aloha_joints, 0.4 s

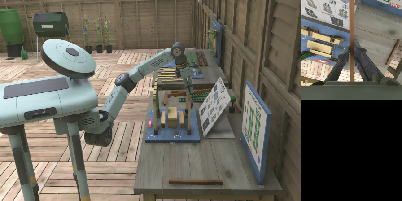R joints -52 114 61 78 76 108 -27, 767 59 337, 25 -4 -97, -15 -99 0, 12. Torso joints 616. Base. Camera 10 -1353 962, 32 86 -39, 93 -37 -4
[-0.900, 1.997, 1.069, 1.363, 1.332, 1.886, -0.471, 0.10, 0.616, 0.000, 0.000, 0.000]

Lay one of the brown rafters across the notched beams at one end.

[-1.131, 1.945, 0.998, 1.435, 1.244, 1.901, -0.117, 0.00, 0.616, 0.000, 0.000, 0.000]
